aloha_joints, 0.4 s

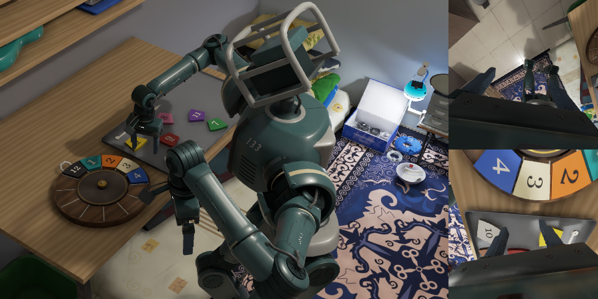R joints 17 81 -35 116 -106 78 -32, 343 -399 62, 0 0 -100, 89 -45 0, 64. L joints 122 63 -85 118 -59 111 -118, 329 259 387, 0 0 -100, 0 -100 0, 110. Torso joints 375. Base. Camera 495 1154 1412, -20 -73 -65, -98 21 6
[2.136, 1.094, -1.492, 2.063, -1.038, 1.939, -2.059, 1.00, 0.301, 1.419, -0.619, 2.020, -1.848, 1.356, -0.551, 0.58, 0.375, 0.000, 0.000, 0.000]

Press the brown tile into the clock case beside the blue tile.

[2.137, 1.093, -1.492, 2.064, -1.038, 1.939, -2.058, 1.00, 0.143, 1.954, -0.917, 2.299, -1.794, 0.761, -0.644, 0.58, 0.375, 0.000, 0.000, 0.000]
